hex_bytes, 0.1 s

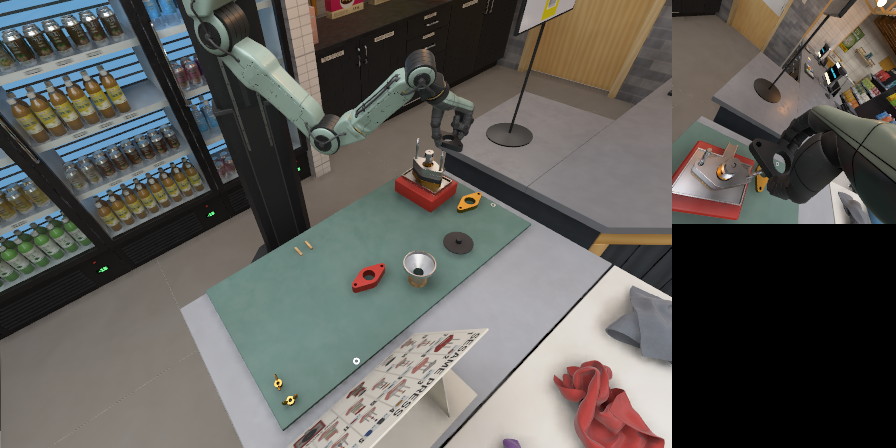R 283 576 882, 3 100 -8, 90 0 43, 49, tips 20 22 149, 31 90 150, 9 91 150, -13 51 68. Base. Camera 1685, -7 72 69, 100 10 0

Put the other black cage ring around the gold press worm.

8E27C98197F780471BB3A800800800800800800800800800800800800800800800
